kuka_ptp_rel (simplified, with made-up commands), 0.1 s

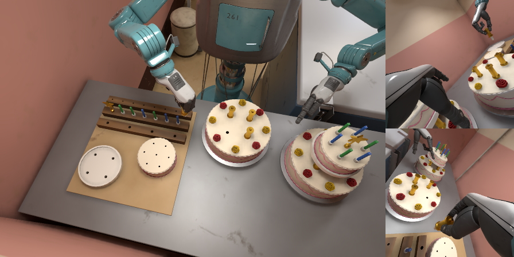R joints 74 33 -47 92 75 -83 -9, 547 -134 238, 0 0 -100, 56 83 0, 5, tips 15 32 124, 16 59 125, 6 44 63. L joints 12 72 -14 134 44 -36 36, 462 240 193, 39 -28 -88, -81 35 -47, 71, tips 15 12 123, 15 -104 124, 6 -44 75. Torso joints 329. Base. Camera 914 -22 842, -44 -10 -89, -22 98 0

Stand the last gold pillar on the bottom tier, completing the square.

R: PTP_REL {A1 1.15, A2 -2.79, A3 -2.01, A4 -0.66, A5 -1.18, A6 0.76, A7 2.16}
R: GRIP(0.0)
L: PTP_REL {A1 0.04, A2 -0.03, A3 -0.01, A4 0.03, A5 -0.02, A6 -0.06, A7 0.01}
L: GRIP(71.2)
